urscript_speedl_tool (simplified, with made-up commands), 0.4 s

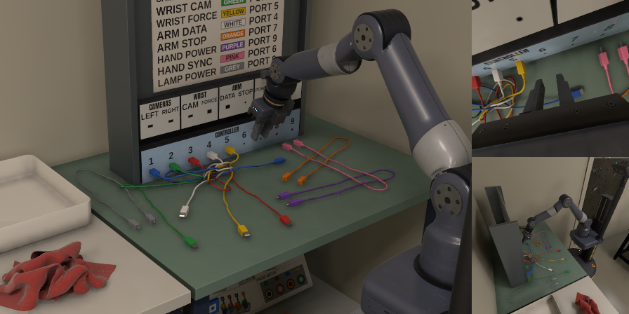R 80 715 1768, -26 90 34, 79 0 61, 24. Base. Camera 795, 1 40 91, 100 -2 0

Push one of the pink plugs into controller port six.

speedl(in_tool([-0.025, 0.225, 0.009, -0.01, -0.03, 0.01]), a=5)
rq_move(177)
set_base([0.000, 0.000, 0.000])
